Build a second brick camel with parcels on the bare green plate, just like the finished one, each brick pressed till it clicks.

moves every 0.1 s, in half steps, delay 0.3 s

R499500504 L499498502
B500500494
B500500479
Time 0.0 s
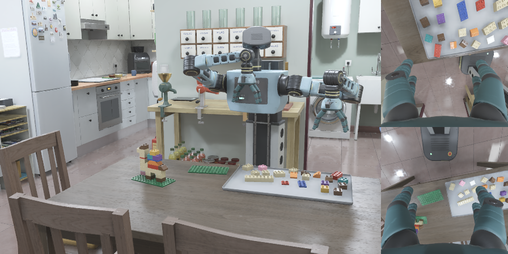C512 R570570732500600500585500447112t519434631i519566631m481566631r481434631e501527763 L654594668500600500415500553112t519566631i519434631m481434631r481566631e699564724

B500500461
B500500450
B500500451
B500500462
R503498503 B500500480
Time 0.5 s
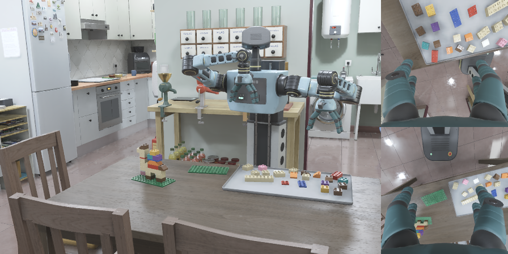C512 R563570735500600500579500438112t519434631i519566631m481566631r481434631e498527773 L641594663500600501421500562112t519566631i519434631m481434631r481566631e691564714

hold
hold
hold
hold
hold
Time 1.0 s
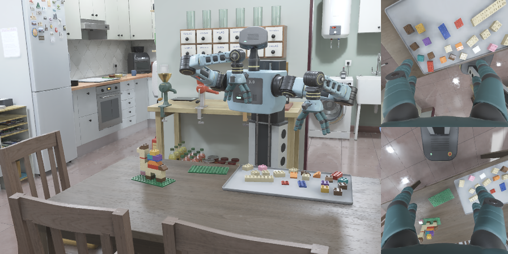C512 R559570737500600500574500433112t519434631i519566631m481566631r481434631e497527780 L631594660500600501426500567112t519566631i519434631m481434631r481566631e685564708

L499498504
hold
hold
R491500510
R479500521
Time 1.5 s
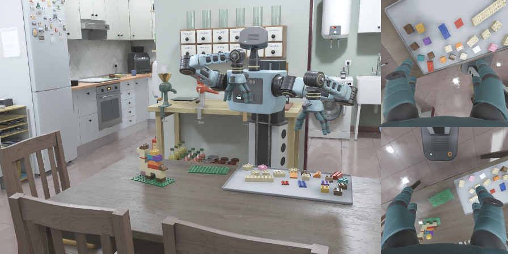C512 R559570737500600500574500433112t519434631i519566631m481566631r481434631e497527780 L631594660500600500426500567112t519566631i519434631m481434631r481566631e685564708

R460500536
R443498552
R418498572
R396498590e423524606
R383500601e422530631
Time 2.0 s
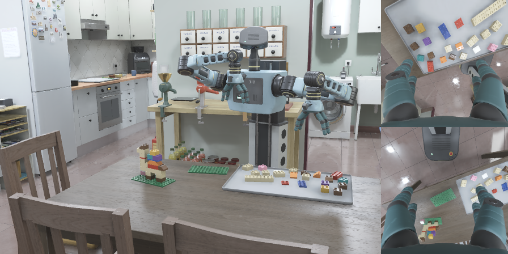C512 R553570742500600500574500433112t519434631i519566631m481566631r481434631e491528785 L631594660500600501426500567112t519566631i519434631m481434631r481566631e685564708

R377500605e432536647
R376500607e447544657
R376500607e464550664
R376500607e484552668
R376500607e504550668
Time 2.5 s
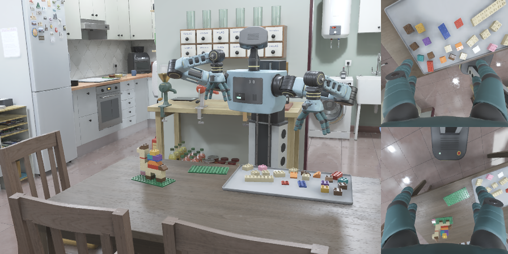C512 R532570760501600499574499433112t519434631i519566631m481566631r481434631e478533806 L631594660500600501426500567112t519566631i519434631m481434631r481566631e685564708

R376500609e525548664
R379500606
R390500597
R407500583
R429500563
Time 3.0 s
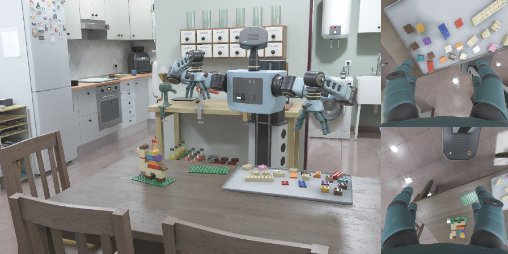C512 R503570784501600499574498433112t519434631i519566631m481566631r481434631e477546850 L631594660500600501426500567112t519566631i519434631m481434631r481566631e685564708

R452500542
R474500524
hold
hold
hold
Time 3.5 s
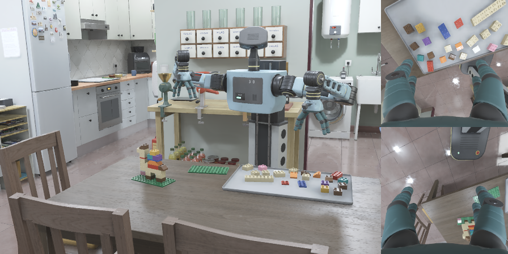C512 R489570797501600500574499433112t519434631i519566631m481566631r481434631e484550864 L631594660500600501426500567112t519566631i519434631m481434631r481566631e685564708

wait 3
L502500501
L502502494496504501500
L501508488491510502500
L504512478487516500500
L505518468483524501500
L508522459477530500500
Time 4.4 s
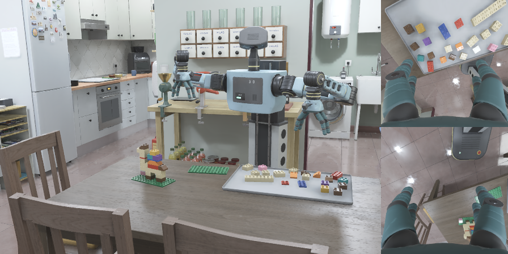C512 R488570797500600500574500433112t519434631i519566631m481566631r481434631e485551865 L631594660500600500426500567112t519566631i519434631m481434631r481566631e685564708

L509528448471538498500e506518514
L511530441467546492500e504524514
L514530433462554489500e504526516
L517530428458562481500e505528518
L518528424452570473500e506530523
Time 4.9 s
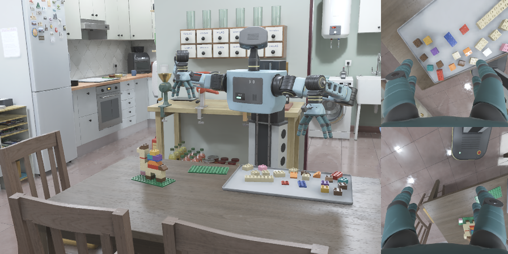C512 R488570797500600500574500433112t519434631i519566631m481566631r481434631e485551865 L632599650498599485442512581112t519566631i519434631m481434631r481566631e686566710

L518526420448578466500e505534525
L516522419445586454500e503538526
L511518422442592443500e501538525
L502512423437596429500e498542527
L490502422433602417500e496546526
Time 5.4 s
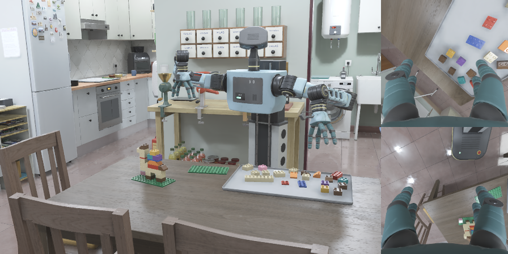C512 R488570797500600500574500433112t519434631i519566631m481566631r481434631e485551865 L635605635499591458484542590112t519566631i519434631m481434631r481566631e687571713

L473488415422606404500e490544518
L455470405410606394500e486540504
L437454402403604392500e481530488
L421450414398600393500e478522477
L409460440399600391500e476516470
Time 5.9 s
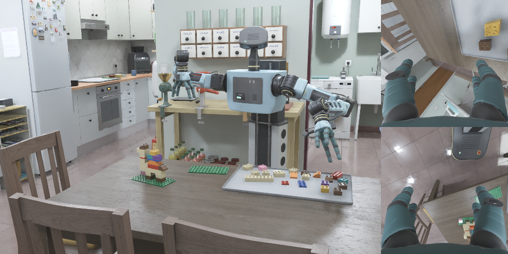C512 R488570797500600500574500433112t519434631i519566631m481566631r481434631e485551865 L634606614493558419574557535112t519566631i519434631m481434631r481566631e686581717

L400484472400602387500
L395518509402604386500
L395556544414610395500
L398592578441614418500
L410612607488616450500e467484449
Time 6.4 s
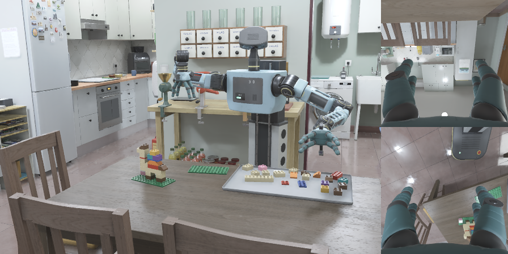C512 R488570797500600500574500433112t519434631i519566631m481566631r481434631e485551865 L614597599452512413583476451112t519566631i519434631m481434631r481566631e681583711

L437614629536608471500e465478444
L477602635569596470500e465468444
L511578618564582454500e466460444
L533550579532570441500e467456449
L546528536497560434500e469458455
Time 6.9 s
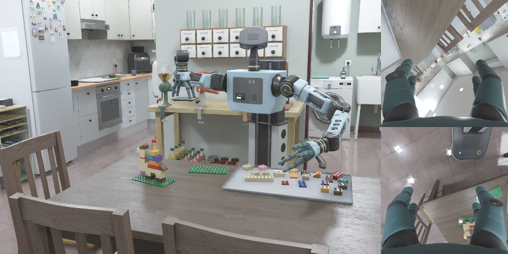C512 R488570797500600500574500433112t519434631i519566631m481566631r481434631e485551865 L594618619408526471508439421112t519566631i519434631m481434631r481566631e674581701

L553512503476552434500e473458463
L566500482467544436500e480456469
L579492471466538438500e486460477
L592484465468532438500e491462483
L599478461471526441500e494462486
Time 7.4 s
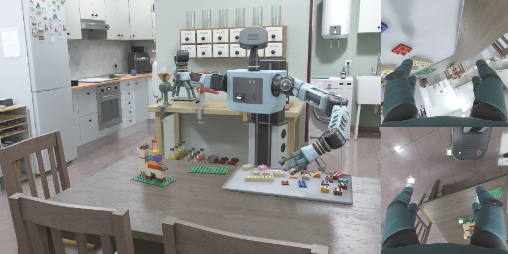C512 R488570797500600500574500433112t519434631i519566631m481566631r481434631e485551865 L601628632426565516448459425112t519566631i519434631m481434631r481566631e668572692

L601472461477520445500e497464491
L601468463480514448500e498470493
L598466466483510451500e499472496
L592464471486506456500
L584466477486504463500
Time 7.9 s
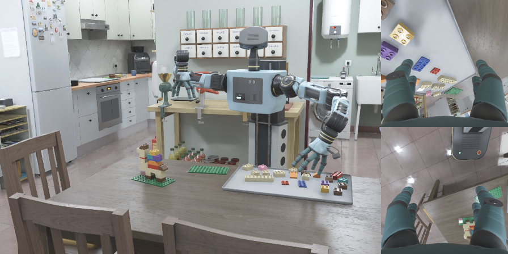C512 R488570797500600500574500433112t519434631i519566631m481566631r481434631e485551865 L621625624463592511419474447112t519566631i519434631m481434631r481566631e667564689

L574468482489502467500
L562472487491500472500
L551476490494500479500
L537482494496500484500
L522488496
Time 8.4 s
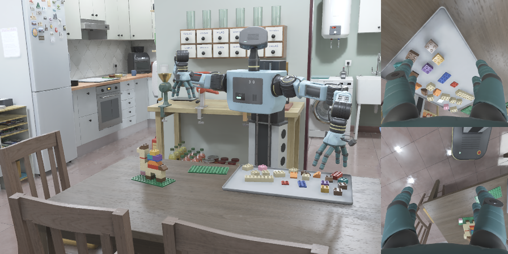C512 R488570797500600500574500433112t519434631i519566631m481566631r481434631e485551865 L640619617491600502412493453112t519566631i519434631m481434631r481566631e668560689

L511494499
hold
hold
hold
hold
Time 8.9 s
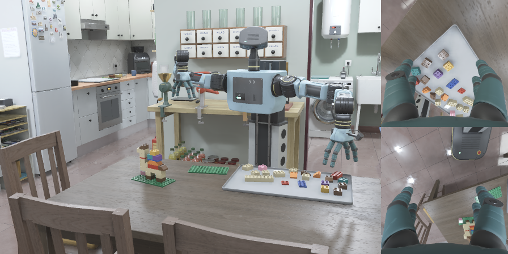C512 R488570797500600500574500433112t519434631i519566631m481566631r481434631e485551865 L646616616499600500412500453112t519566631i519434631m481434631r481566631e668560689

L501498504
L501496504
L501496504
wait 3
L499506502t500488500i500512500m500512500r500488500
L499514502
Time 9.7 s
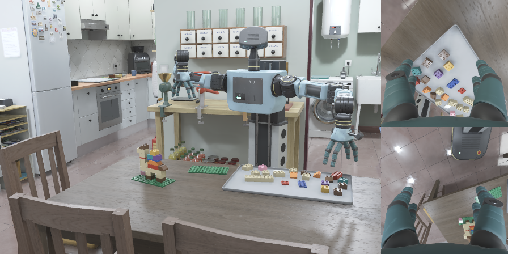C512 R488570797500600500574500433112t519434631i519566631m481566631r481434631e485551865 L647616616500600500412500453112t519566631i519434631m481434631r481566631e668560690

L501528502t500489500i500511500m500511500r500489500
L501540502498500499500t500490499i500510499m500510499r500490499
L501560502t500489500i500511500m500511500r500489500
L501574502t500489500i500511500m500511500r500489500e493512496
L499574502t500488500i500512500m500512500r500488500e488510490
L499566502t500488500i500511500m500511500r500489500e486512490
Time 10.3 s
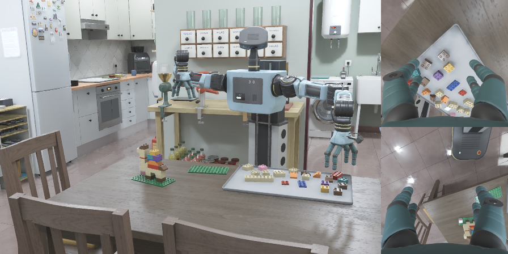C512 R488570797500600500574500433112t519434631i519566631m481566631r481434631e485551865 L647621616500600500412500453086t519550631i519448631m481448631r481552631e668561689

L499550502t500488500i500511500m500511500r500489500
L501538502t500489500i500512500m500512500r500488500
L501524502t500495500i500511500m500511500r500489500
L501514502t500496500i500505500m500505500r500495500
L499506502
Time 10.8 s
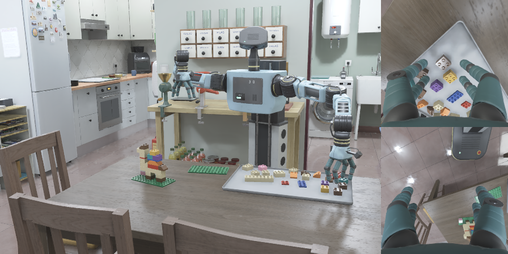C512 R488570797500600500574500433112t519434631i519566631m481566631r481434631e485551865 L647635616500600500412500453055t519534631i519463631m481463631r481537631e666563688

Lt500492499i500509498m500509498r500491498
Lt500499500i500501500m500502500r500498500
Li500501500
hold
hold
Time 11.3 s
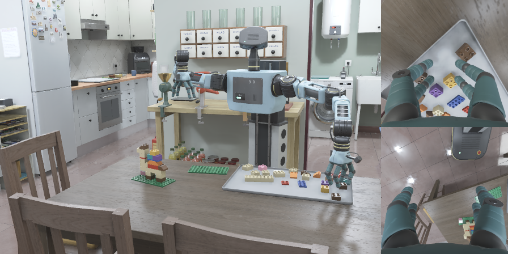C512 R488570797500600500574500433112t519434631i519566631m481566631r481434631e485551865 L647639616500600500412500453034t519524631i519474631m481474631r481526631e665564688

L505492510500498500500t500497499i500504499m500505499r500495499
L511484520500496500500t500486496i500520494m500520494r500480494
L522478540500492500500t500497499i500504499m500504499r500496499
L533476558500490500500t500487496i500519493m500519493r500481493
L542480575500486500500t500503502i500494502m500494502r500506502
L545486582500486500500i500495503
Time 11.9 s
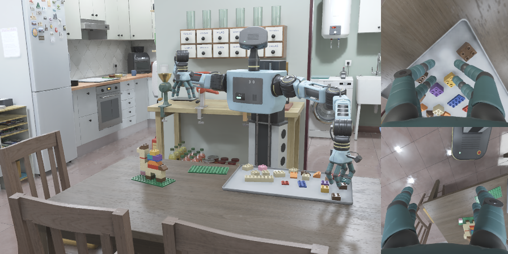C512 R488570797500600500574500433112t519434631i519566631m481566631r481434631e485551865 L647638617500600500412500452028t519522630i519478630m481479630r481521630e667563689

L538504570502486501500m500490504r500510504
L525518549502490501500i500495502
L513524527
L505520512
hold
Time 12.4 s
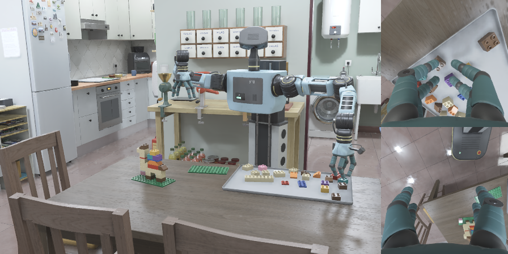C512 R489570797500600500574500433112t519434631i519566631m481566631r481434631e485551865 L655635631500600499417500444023t519520631i519481631m481481630r481519630e679553699

L501504502
hold
hold
hold
L498512499
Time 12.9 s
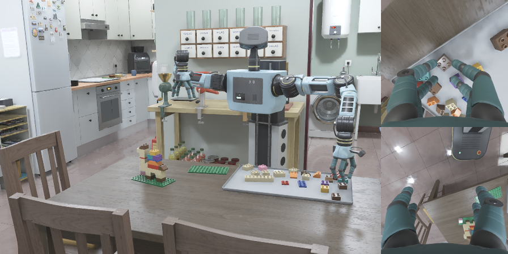C512 R488570797500600500574500433112t519434631i519566631m481566631r481434631e485551865 L657639634500600500418500442025t519521631i519479631m481479631r481521631e680552700

L495528496500498500500
L495538496
L496540499
L500532500
L499524502
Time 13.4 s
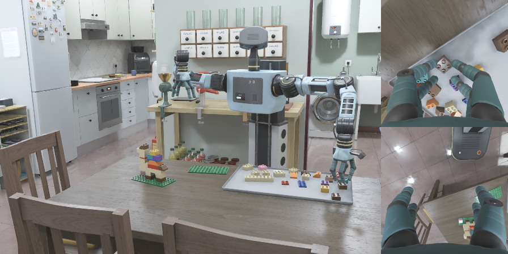C512 R488570797500600500574500433112t519434631i519566631m481566631r481434631e485551865 L656643633500600500419500442025t519521631i519479631m481479631r481521631e679554698

hold
hold
hold
hold
Lt500495500i500505500m500505500r500495500
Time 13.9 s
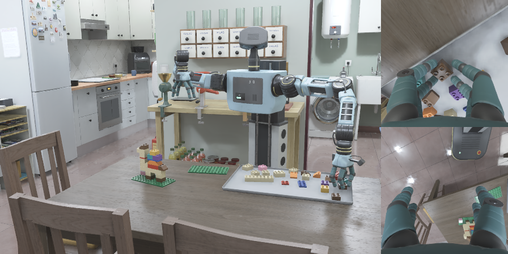C512 R488570797500600500574500433112t519434631i519566631m481566631r481434631e485551865 L656648633500600500419500441025t519521631i519479631m481479631r481521631e677556697

hold
Li500505500m500505500r500495500
Lt500495500i500505500m500505500r500495500
Lt500495500i500505500m500505500r500495500
Li500505500m500505500r500495500
L501500502t500501500i500503500m500501500r500494500
Lt500494497i500509496m500510496r500491496
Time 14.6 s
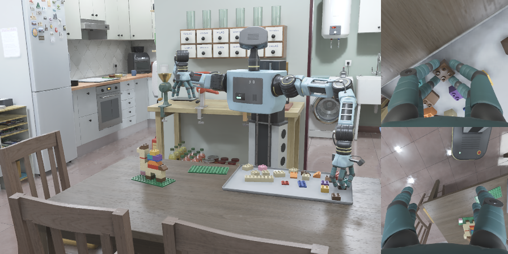C512 R488570797500600500574500433112t519434631i519566631m481566631r481434631e485551865 L656648633500600500419500441013t519514631i519485631m481485631r481515631e677556697

Lt500482492i500526486m500526486r500475486
Lt500477488i500532480m500533480r500469480
L499496502t500480489m500531481
L499490502t499482490
L497476503
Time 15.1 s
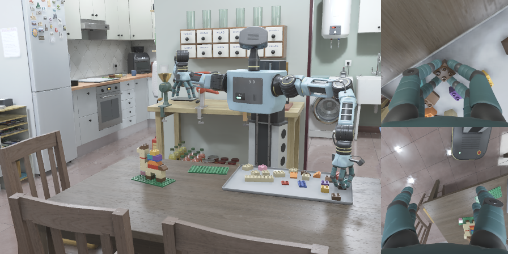C512 R488570797500600500574500433112t519434631i519566631m481566631r481434631e485551865 L656648633500600500419500441006t519511630i519488631m481488631r481511631e677556697

L494460505
L477446514
L449436531500502500500
L415438548t499481490i500532480m500532480r500470481
L388446561t499478488i500535476m500535476r500466477
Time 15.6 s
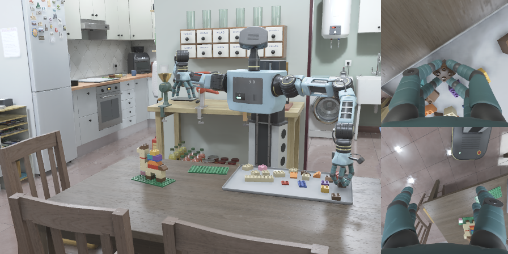C512 R488570797500600500574500433112t519434631i519566631m481566631r481434631e485551865 L656644633500600500419500441005t519510629i519489630m481489630r481510630e679554699

L373460571500502500500t499476485i500538471m500538471r500463472
L365470577t499475484i500539469m500539469r500462470
L360480579502502501500
L358486579t499475485i500539470
L358492579501502502500
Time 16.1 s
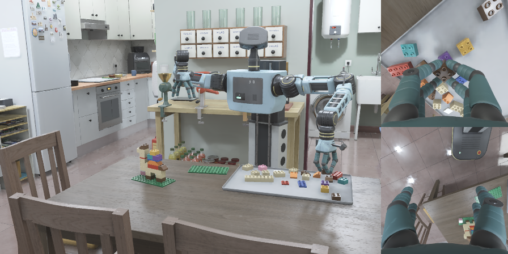C512 R488570797500600500574500433112t519434631i519566631m481566631r481434631e485551864 L638633643501600499418500442004t519509629i519489630m481489630r481510630e680551701

L360496577
L360498579501504502500
L360500577e420562447
L360504577e405562447
L360506577500502500500e391564451
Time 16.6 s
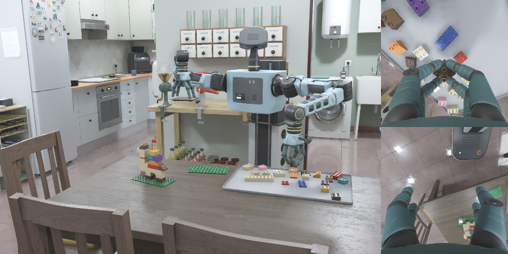C512 R488570797500600500574500433112t519434631i519566631m481566631r481434631e485551864 L608630660501600499417500444004t519509629i519489630m481490630r481510630e674557694

L360510577e381564458
L360510577e372560468
L362514578499502502500e364552479
L362516578
L362520578499504502500
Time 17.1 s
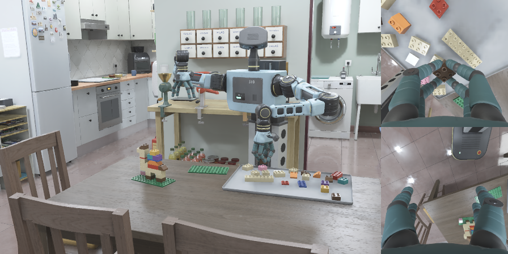C512 R488570797500600500574500433112t519434631i519566631m481566631r481434631e485551865 L578631676501600500417501445004t519509629i519489630m481490630r481510630e653571683

L362524578
L372528573
L389530563499502502500
L417534546
L450538529
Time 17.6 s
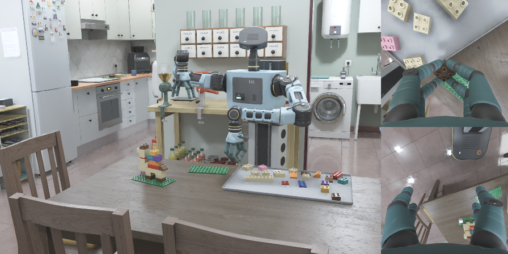C512 R488570797500600500574500433112t519434631i519566631m481566631r481434631e485551865 L545636695502600500415501447004t519509629i519489630m481490630r481510630e617583683

L475538513
L493530504
L500518500
L502508501
hold
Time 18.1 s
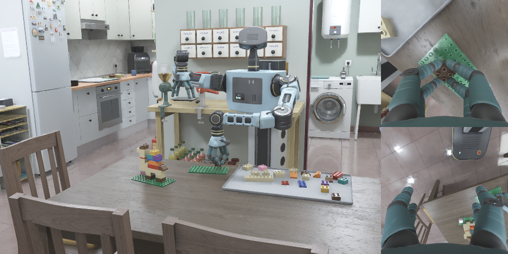C512 R488570797500600500574500433112t519434631i519566631m481566631r481434631e485551865 L530643703501600499415501447004t519509629i519489630m481490630r481510630e605586688

hold
Lt498476486i501539470m501539470r501462470
hold
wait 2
L504500499
Lt499478488i501537473m501537473r501464474
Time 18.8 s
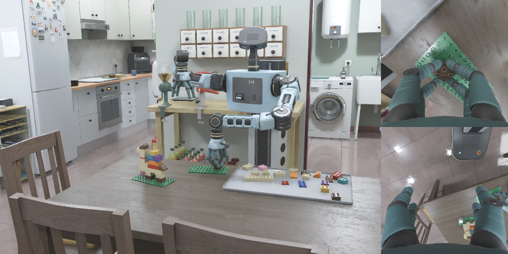C512 R488570797500600500574500433112t519434631i519566631m481566631r481434631e485551865 L530645703501600500415500447004t519509629i519489630m481490630r481510630e605587689

Lt499483492i501530481m501530480r501471481
L502500499t499484492i501530482m501529481r501472482
Li501530482m501529482r501471482
Li501530482m501529482r501471482
Li501530481m501529481r501471481
Li501530481m501530481r501471481
Li501530481m501530481r501471481
Li501530481m501529481r501471481
Li501530481m501529481r502471481
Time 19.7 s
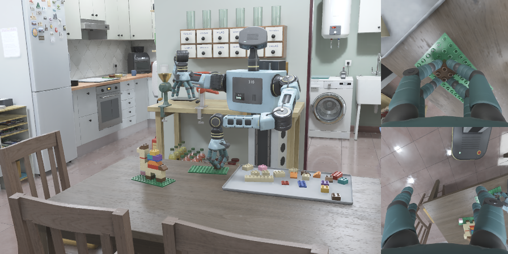C512 R488570797500600500574500433112t519434631i519566631m481566631r481434631e485551865 L530645703501600500415500447005t519510630i519489630m481490630r481510630e605587688

Li502530481m502530481r502471481
Li502530481m502530481r502471481
Li502530481m502530481r502471481
Li502530481m502529481r502471481
Li502530481m502530481r502471481
L504498499t498483492i502530481m502530481r502471482
L505500497i502530481m502530481r502471482
L506500495i502530481m502530481r502471481
L505504497i502530481m502530481r502471481
L504504499i502530481m502530481r502471481
L504504499i502530481m502530481r502471481
L502504499i502530481m502530481r502471481
Li502530481m502530481r502471481
L502500499i502530481m502530481r502471481
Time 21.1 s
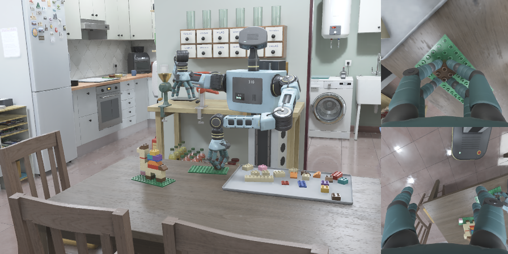C512 R488570797500600500574500433112t519434631i519566631m481566631r481434631e485551865 L531646702501600500415500447005t519510630i519489630m481490630r481510630e606587688

L504500499i502530481m502530481r502471481
L504498501i502530481m502530481r502471481
L503500503i502530481m502530481r502471481
L501500504i502530481m502530481r502471481
L499500502i502530481m502530481r502471481
Li502530481m502530481r502471481
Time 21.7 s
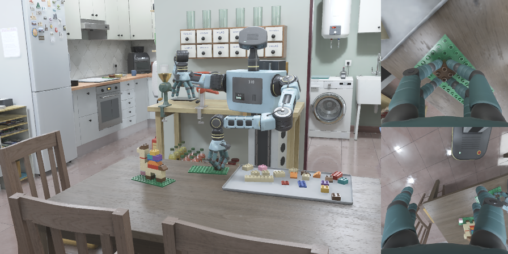C512 R488570797500600500574500433112t519434631i519566631m481566631r481434631e485551865 L531646702501600500415500447005t519510630i519489630m481490630r481510630e606587688

L502500499i502530482m502530481r502471482
L502502499i502530482m502530481r502471482
L504506499i502530481m502530481r502471481
L504510499i502530481m502530481r502471481
L502514499t499480490i502533478m502533478r502468478
L502516499t499477487i502536474m502536473r502464474
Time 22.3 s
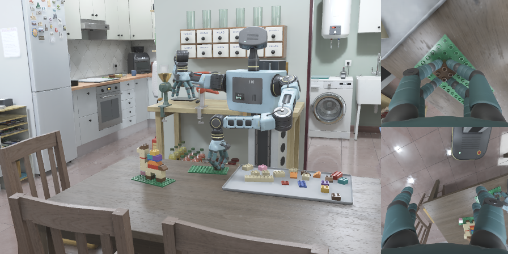C512 R488570797500600500574500433112t519434631i519566631m481566631r481434631e485551865 L531646702501600500415500447005t519510630i519489630m481490630r481510630e606587688

L502516499t499475485i502539470m502539469r502462470
Li502539470m502539469r502462470
Li502539470m502538470r502462470
L502508499i502539470m502538470r502462470
L504502499t498476486i502539470m502538470r502462470
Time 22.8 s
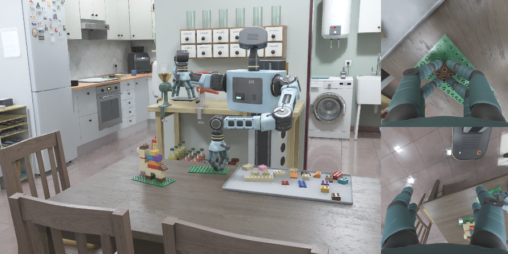C512 R488570798500600500574500433112t519434631i519566631m481566631r481434631e485551865 L531647702500600500415500447004t519510630i519489630m481490630r481510630e606587689

L504498499i502539470m502538470r502462470
L504498499500500500500i502539470m502538470r502462470
Li502539470m502538470r502462470
Li502539470m502538470r502462470
Lt498480490i502533477m502533477r502467477
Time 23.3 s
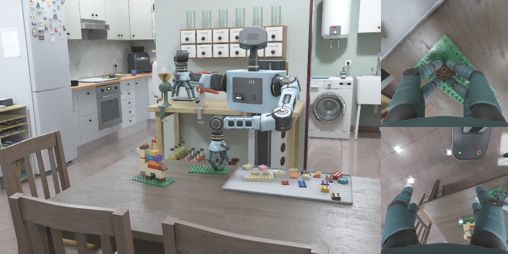C512 R488570797500600500574500433112t519434631i519566631m481566631r481434631e485551864 L531647702501600500415500447004t519510629i519490630m481490630r481510630e606587689

Lt498484493i502529482m502529482r502471482
Lt499487494i502523487m502523487r502478487
Lt500495498i501508497m501508497r501492497
Lt500500499i500499500m500499500r500501500
Lt500503500i500497500m500497500r500503500
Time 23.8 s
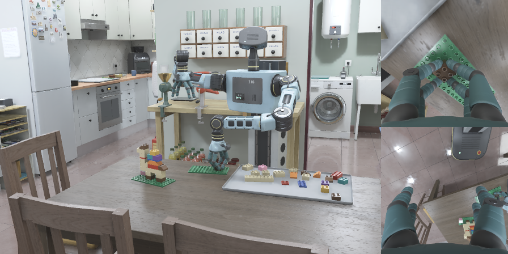C512 R488570797500600500574500433112t519434631i519566631m481566631r481434631e485551865 L531647702501600500415500447005t519510630i519489630m481490630r481510630e606587689

L502500501t500504500i500496500m500496500r500504500
Lt499508500i500492500m500492500r500509500
Lt499510500i500491500m500490500r500510500
Lt499507501i500490501m500490501r500507501
L502498501t500502501m500492501
L502488501i500495501m500494501r500500501
L504474501r500499500
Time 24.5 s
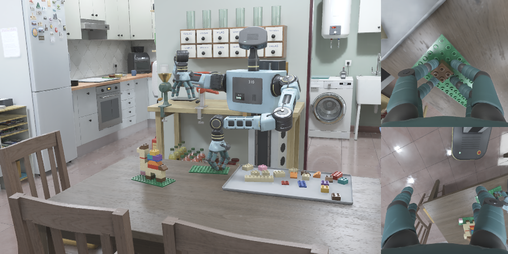C512 R488570797500600500574500433112t519434631i519566631m481566631r481434631e485551865 L531647702501600500415500447026t518521630i519479630m481480630r481521631e606587689

L513454500500494500500m500498500
L532438499500484500500i500501500
L572434496500468500500m500501500
L612440496500454500500i500502500m500502500
L643456495502446501500i500502500m500503500
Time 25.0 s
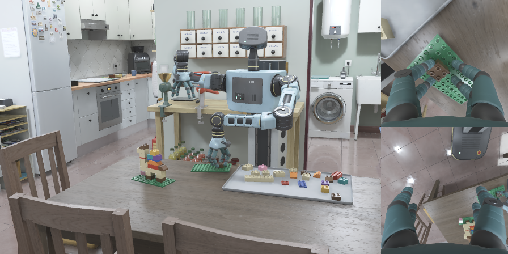C512 R488570797500600500574500433112t519434631i519566631m481566631r481434631e485551865 L533641702501600500417500444030t519521631i519475631m481474631r481521631e608585687

L658472495502444501500i500503500m500504500
L664486494501444498500m500504500
L662498496501444498500m500504500
L645508495501448498500i500501500
L620516496501454498500m500503499
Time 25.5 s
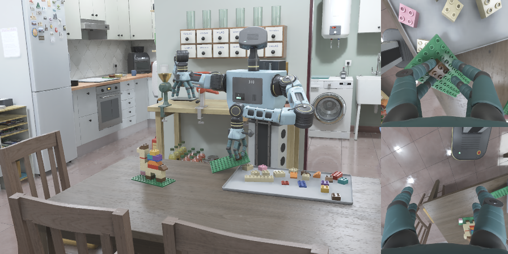C512 R488570797500600500574500433112t519434631i519566631m481566631r481434631e485551865 L561632700499600500443499418027t519521631i519478631m481477631r481521631e635582682

L584526498502464499500
L552532499502474499500m500500499
L527530500m500499500
L512522501
L504512501
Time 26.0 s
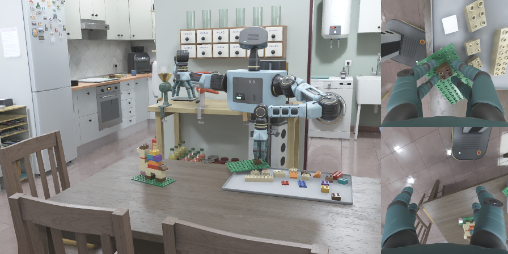C512 R488570797500600500574500433112t519434631i519566631m481566631r481434631e485551865 L584636699499600500471500404026t519521631i519479631m481481631r481521631e659574687

Lm500498501
L502508499499500498500m500497502
L502508499
Lm500496503
Lm500495503
